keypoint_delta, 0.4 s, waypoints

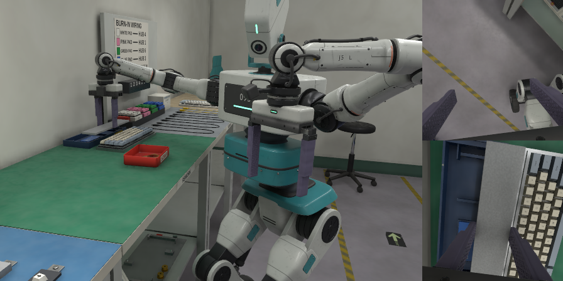R -417 336 1520, 2 100 -1, 97 -2 -26, 57. L 150 280 764, 0 100 0, -63 0 77, 128. Base. Camera 403, 1 25 97, 100 -3 0

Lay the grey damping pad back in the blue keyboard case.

R455520511508499499487501504 L500500500 B500500500
